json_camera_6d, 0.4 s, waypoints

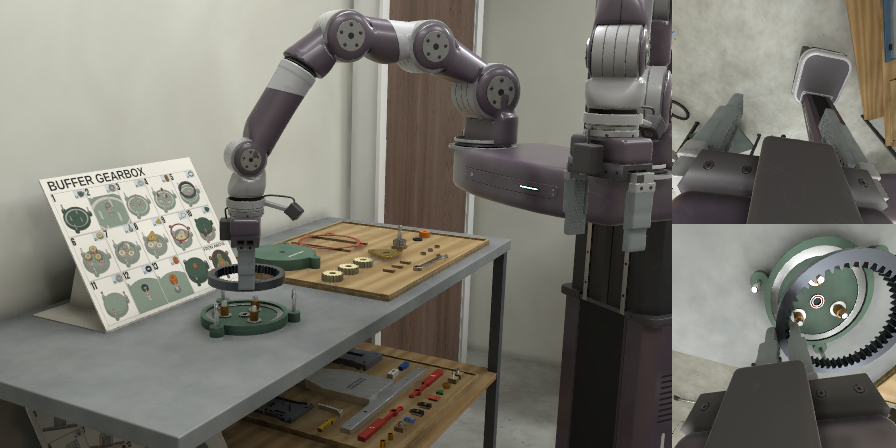R -160 102 1421, -1 98 21, -7 -21 97, 15. L 339 11 1006, -1 98 20, -42 -19 89, 94. Base. Camera 483, 1 -98 -20
{"right": {"position": [-0.160, 0.102, 1.421], "rotation": [-0.998, 0.002, -0.068, -0.067, -0.214, 0.975], "gripper": 0.015}, "left": {"position": [0.339, 0.011, 1.006], "rotation": [-0.907, 0.074, -0.414, -0.421, -0.188, 0.888], "gripper": 0.094}, "base": [0.000, 0.000, 0.000]}

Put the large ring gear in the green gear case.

{"right": {"position": [-0.162, 0.106, 1.412], "rotation": [-0.998, -0.001, -0.071, -0.069, -0.220, 0.973], "gripper": 0.001}, "left": {"position": [0.340, 0.011, 1.006], "rotation": [-0.907, 0.073, -0.415, -0.421, -0.187, 0.888], "gripper": 0.094}, "base": [0.000, 0.000, 0.000]}
